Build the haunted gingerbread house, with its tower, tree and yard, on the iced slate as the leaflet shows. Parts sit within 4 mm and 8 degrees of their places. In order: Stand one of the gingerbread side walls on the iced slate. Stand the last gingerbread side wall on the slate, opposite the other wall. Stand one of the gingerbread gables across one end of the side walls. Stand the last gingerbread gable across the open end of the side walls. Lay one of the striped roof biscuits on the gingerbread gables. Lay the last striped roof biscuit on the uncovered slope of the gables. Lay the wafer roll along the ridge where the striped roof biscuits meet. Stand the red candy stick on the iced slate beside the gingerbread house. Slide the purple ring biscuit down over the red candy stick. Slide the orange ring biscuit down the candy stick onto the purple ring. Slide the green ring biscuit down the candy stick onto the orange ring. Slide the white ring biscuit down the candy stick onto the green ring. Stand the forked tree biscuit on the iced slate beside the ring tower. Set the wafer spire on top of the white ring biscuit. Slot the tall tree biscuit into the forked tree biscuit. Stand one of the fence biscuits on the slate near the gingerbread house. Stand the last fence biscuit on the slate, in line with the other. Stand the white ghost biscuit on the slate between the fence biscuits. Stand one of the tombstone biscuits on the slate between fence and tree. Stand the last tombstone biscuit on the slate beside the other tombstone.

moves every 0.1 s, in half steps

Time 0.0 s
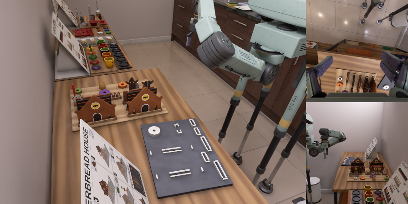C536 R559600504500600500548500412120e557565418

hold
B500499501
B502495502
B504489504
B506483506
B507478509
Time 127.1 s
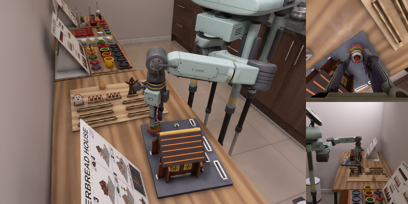C536 R508631406501600500539500592036e597584413

hold
hold
hold
hold
R500484500
R499466502
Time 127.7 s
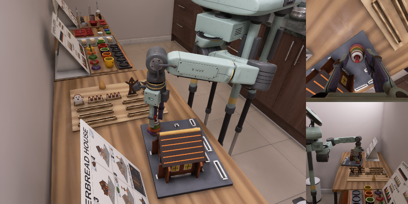C536 R508630405501600500539500592046e596583413

R499446509
R499442519500498500500
R496458541500488500500
R493482563500478500500
R488494584500472500500
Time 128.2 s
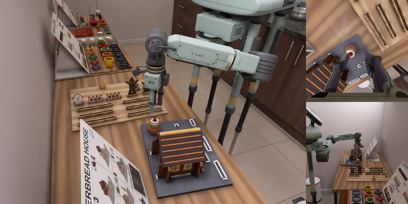C536 R507619414501600500531500595046e595576415

R488498599500470500475
R487498607502468501500
R489498607502468501500
R488498609502468501500e466482501
R485498609502468501500e455490495
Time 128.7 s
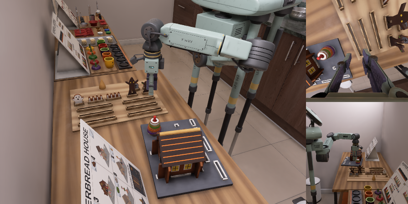C536 R504618442500600499502501600027e590568416

R485500609503468499500e442496492
R488498606503468499500e434498493
R488498606502470501500e422506493
R487500600502472501500e417506496
R490506574502478501500e432512497
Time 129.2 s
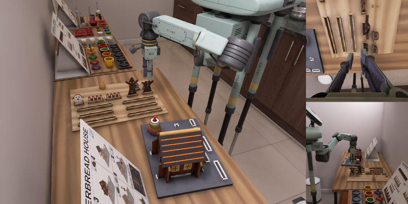C536 R501618471500600499473501596021e570567415

R494514547503484499500e457508499
R497526525e478510497
R499530509e493512495
R499520502
R500506500
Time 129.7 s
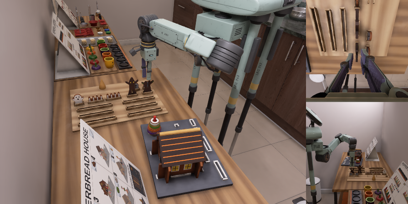C536 R500623478500600500466500594021e564569415

hold
hold
R500512500
R500524500
R501534498
R501540498
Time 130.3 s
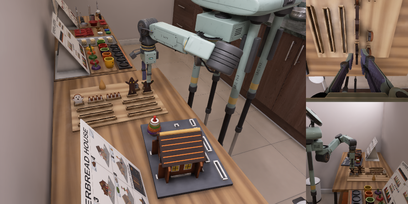C536 R500627478500600501467500594021e564571414

R502532501499500502500
R500520500
R500508500
hold
hold
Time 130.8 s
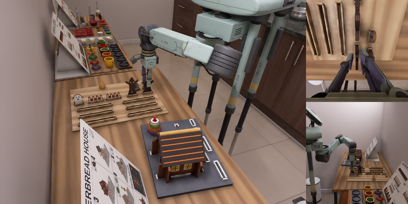C536 R500633478500600500467500594021e564572413

R500500500500500500488
hold
hold
hold
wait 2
R500500500500500500504
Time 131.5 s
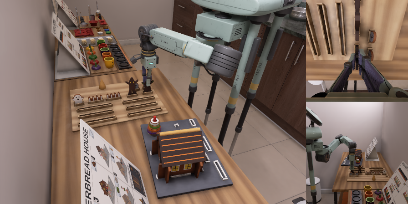C536 R500633478500600500467500594007e564572413

hold
hold
hold
R500500500500500500497
hold
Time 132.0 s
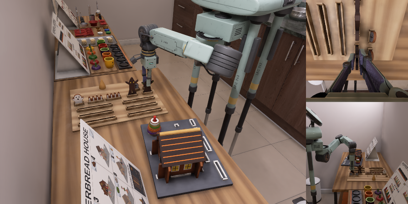C536 R500633478500600500467500594011e564572413

hold
hold
hold
hold
R500482500
R501464498
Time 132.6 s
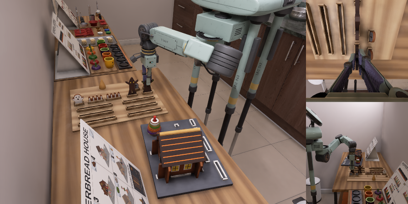C536 R500630478500600500467500594007e564572414

R505448489
R510444478500502500500
R511460476500512500500
R510482478501522498500
R513496470501530498500
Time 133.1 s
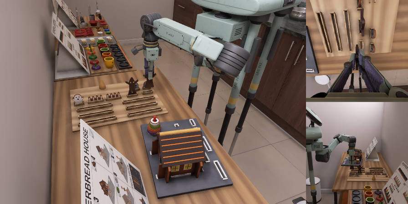C536 R503620472500600501478499597007e570571413

R519500462500536500500
R525502454500538500500
R525502449498538499500e551518496
R524502448498538499500e560498505
R525500449498538499500e560496508
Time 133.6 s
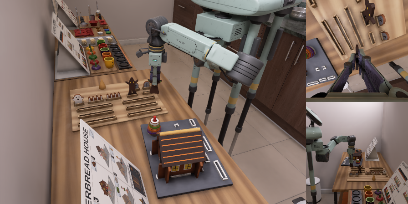C536 R509621459500600500513500599007e582578411

R526500448500538500500e562502509
R526502448500538500500e561502510
R526502448500538500500e557502513
R525500447500538500500e555496516
R524500448500538500500e549496517
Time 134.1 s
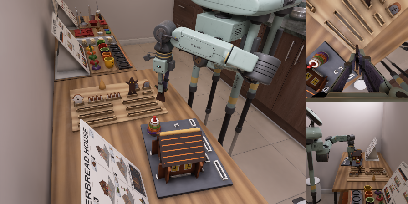C536 R515621446500600501544499590007e598579414

R525500449497538501500e546496517
R525502449497538501500e544496518
R526502448500538500500e544492521
R525502449500538500500e536504515
R526500448498538499500e534504514
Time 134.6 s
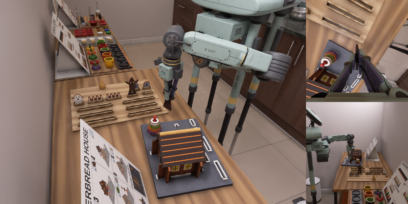C536 R523621431500600501575500566007e610579419

R525500447498538499500e530498516
R525500447500538500500e527502514
R526502448500538500500e527496517
R524502451498538499500e524496514
R521500456497536501500e516506509
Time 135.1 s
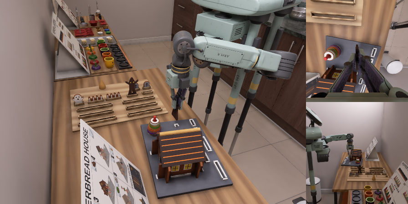C536 R530622417500600500594500535007e618579423

R519502462500532500500e516502509
R515508471500522500500e512492511
R509514480500514500500e510492510
R505526489
R503532495
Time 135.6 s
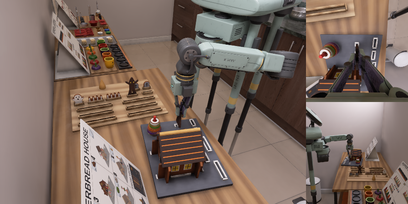C536 R533626411500600501598500521007e621579425

R501522498
R500506500
hold
hold
R498506499498500499500
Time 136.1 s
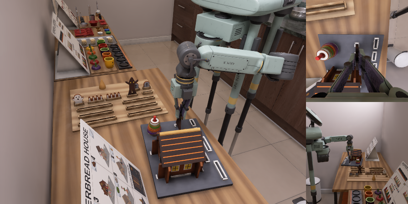C536 R533628411500600501598500521007e621581425

R498514499
R499516502
R500512500
R500510500
R500510500
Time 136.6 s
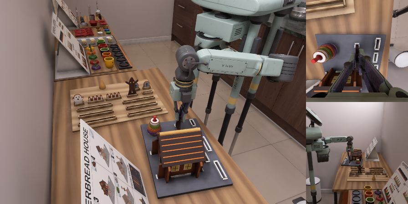C536 R533631411500600500598500521007e621582424

hold
R500502500500500500511
hold
hold
hold
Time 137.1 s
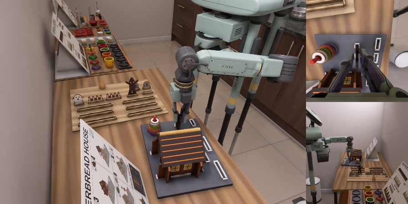C536 R533632411501600500598499521018e621582424

hold
hold
R499482502
R496462502
R489436509
R476418520
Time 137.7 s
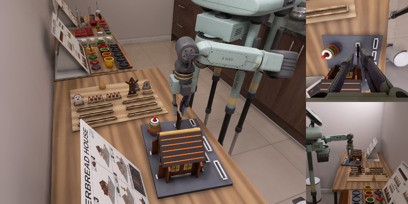C536 R532624412500600500598500521018e620578424

R456424535501496498500
R443446548501492498500
R427468559500484500500e435446492
R421488565500476500530e429454490
R418500570500476500500e418484475
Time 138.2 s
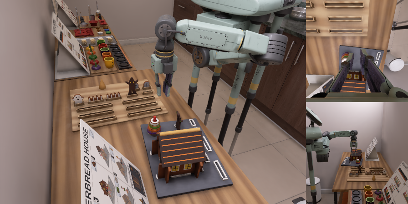C536 R513611427501600500594499534019e604565422

R419506568502480501500e414502470
R417508567501482503500e407512470
R416510569501482503500e401510478
R419510568500482500500e396516482
R419508568500482500500e396506492
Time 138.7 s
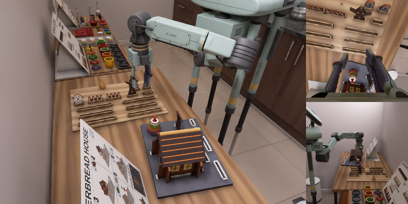C536 R491613446502600500586499550048e577567415

R416508569501482503500e393508499
R418508570501482503500e395512505
R420508566499482502500e398502517
R419508568499484502500
R416508569501484503500e401504531
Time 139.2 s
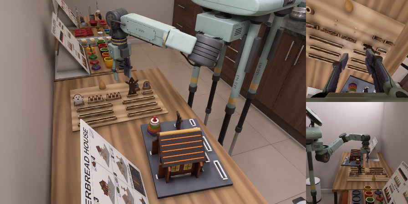C536 R469615465501600500577499564048e548567419

R417508567501482503500e398520532
R416510569501482503500e401514541
R419508568499482502500
R421508565499480502500
R431512554501480503500
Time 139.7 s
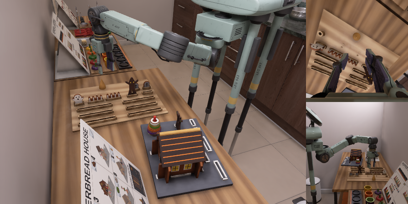C536 R447618483501600500564499577048e522568431

R447528541501488503500
R465542527
R482544512
R493540503
R500522500
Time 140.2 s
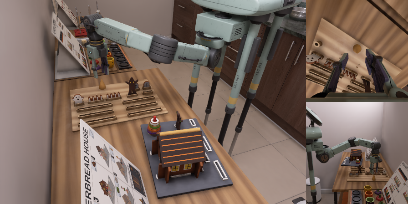C536 R440627488501600500562500579048e514573437

hold
hold
R500512500
R500526500
R500542500
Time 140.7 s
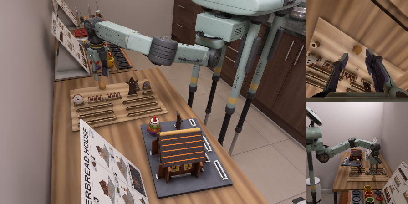C536 R440632488500600500562500579048e514574436

R500552500
R500554500
R500552500
R500538500
R500522500
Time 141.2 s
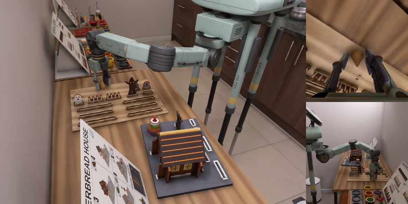C536 R440644488500600500562500579048e513580434

R500508500
hold
hold
R500500500500500500484
hold
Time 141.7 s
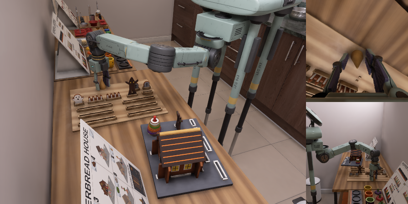C536 R440645488500600500562500579046e513581434

hold
hold
hold
hold
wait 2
R500482500
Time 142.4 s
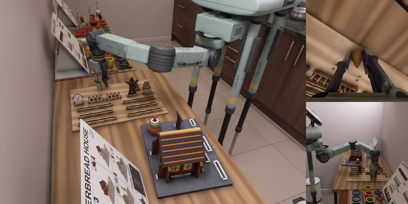C536 R440645488500600500562500579033e513581434

R502464497
R515450481
R532446461
R549458439
R562472424
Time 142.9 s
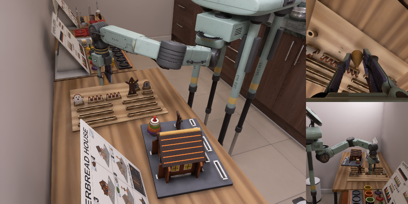C536 R448633478500600500562500579033e521575429

R570480417
R571480415
R569480414
R569478414
R570480417
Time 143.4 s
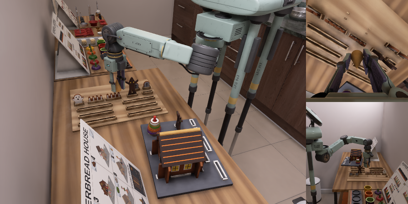C536 R467627455499600500562500579033e546573417

R568480418
R568480416
R569480414
R571480415
R568480418
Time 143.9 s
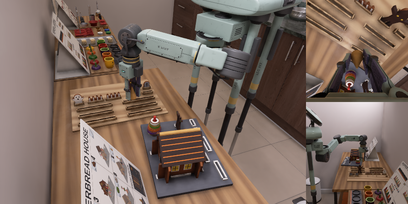C536 R486621433499600500562500579033e571574412

R568480416
R569480414
R567480417
R566480419
R555490434
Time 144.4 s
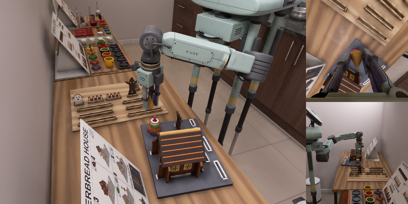C536 R504616410500600500562500579033e591576413

R539504451
R521520473e521502505
R508530491e514488507
R501522498e507486507
hold
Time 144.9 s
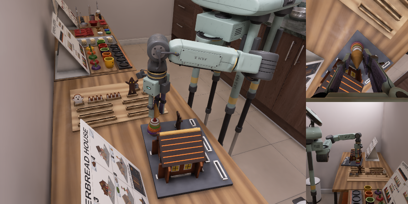C536 R508621405500600500562500579033e597576415

hold
hold
R501508503
R501518503
R500526500502500501500
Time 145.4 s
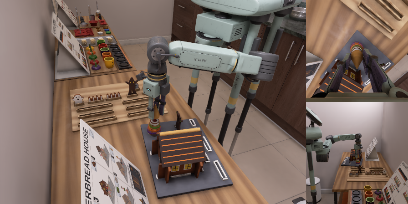C536 R508623406500600500562500579033e597577415

R500528500
R500524500
R500516500
hold
R500502500500500500512
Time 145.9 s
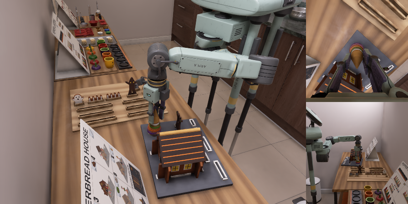C536 R508628406500600501562500579033e598579414

hold
hold
hold
hold
hold
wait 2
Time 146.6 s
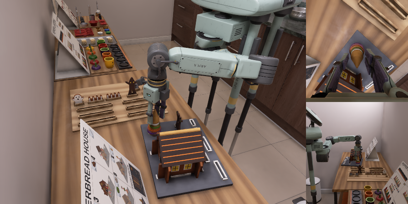C536 R508628406500600501562500579046e598579414

R500484500
R500466500
R499440502
R498424503
R494436513500496500500
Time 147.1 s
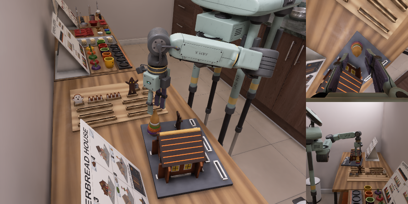C536 R508614406499600501562500579046e596574416

R489460526501490498500
R482480544501480498500
R475492561500472500500
R470498572500466500500
R468498578500464500476e469476503
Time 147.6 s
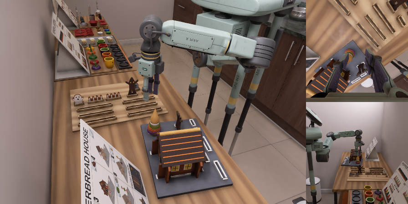C536 R502610421500600500541500591046e591566418

R466498581500464500500e459496493
R465498583500464500500e451504490
R465500583500464500500e451494498
R465500583500464500500e445496496
R466498584502462501500e442498496
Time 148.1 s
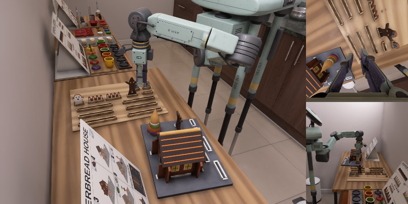C536 R492610444500600500508500600022e579564417

R465498583502462501500e436504497
R466500581500464500500e429510497
R466500584500464500500e426506502
R468498575502466501500e436496509
R472500568502468501500e438504508
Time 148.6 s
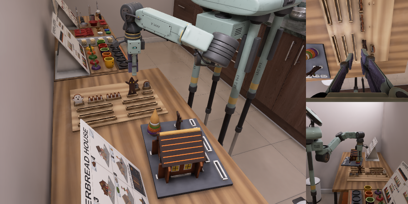C536 R483609465500600500475500597022e560564417

R479508551502476501500e452508506
R487516530500488500500
R494526513500494500500
R499530504
R500520500
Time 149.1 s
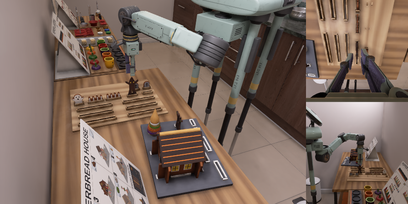C536 R481615471500600500466500594022e553566418

R500506500
hold
hold
R500512500
R500526500
R501540498
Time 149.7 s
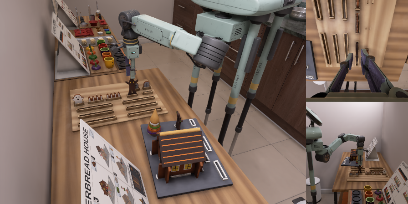C536 R481619471500600500466500594022e553567417

R501546498
R501538498502502501500
R500524500
R500510500500500500500
hold
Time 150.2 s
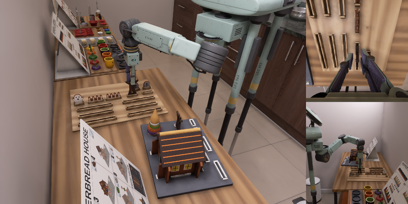C536 R481626471500600500467500594022e553571416

hold
R500500500500500500487
hold
hold
hold
hold
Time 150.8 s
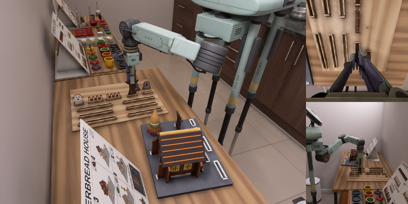C536 R481626471500600500467500594007e553571416

hold
hold
hold
R500500500500500500505
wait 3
R500500500500500500496
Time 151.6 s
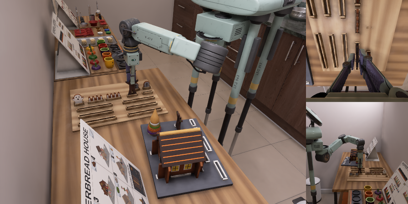C536 R481626471500600500467500594012e553571416

hold
hold
hold
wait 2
R500482500
R501464498
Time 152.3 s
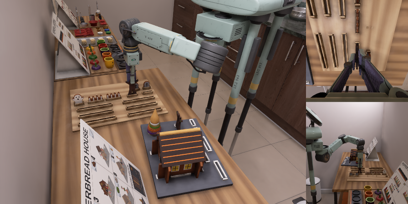C536 R481625471500600500467500594007e553570416

R510444490
R520436478
R540446452500502500500
R557466432500506500500e576518482
R566478422501506498500
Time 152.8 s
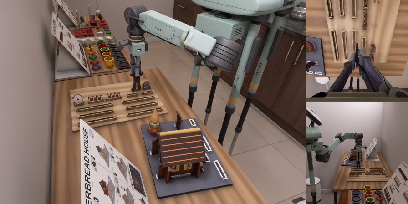C536 R489611462499600500469500595007e565568415

R570480417501506498500
R570480417
R570480417498504499500e600498511
R571480415498506499500e600490521
R572480416e597484528
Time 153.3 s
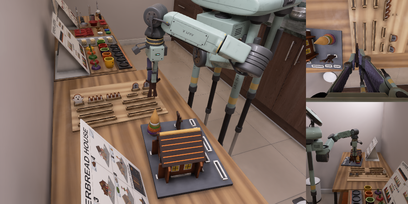C536 R508605439499600500473499596007e591572415

R571480418499504497500e584494526
R571480418499506497500e576492531
R570480417500506500500e569492533
R566482422498504499500e561486535
R553492437498504499500e546482532
